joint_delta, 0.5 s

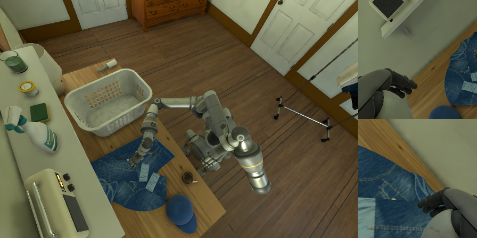R joints 117 39 -89 90 -121 58 -134, 797 -129 117, 3 1 -100, 98 22 3, 81, tips 13 -10 103, 18 89 104, 3 90 105, -11 90 102, -24 88 86. L joints 166 42 -67 103 102 -115 64, 524 152 547, 0 0 -100, -100 0 0, 81, tips 13 10 103, 18 -89 104, 3 -89 105, -11 -90 102, -24 -88 86. Torso joints 125. Camera 896 205 1347, -39 -33 -86, -80 58 14

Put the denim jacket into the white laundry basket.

R454433466369498424465500 L500500501501501500501500
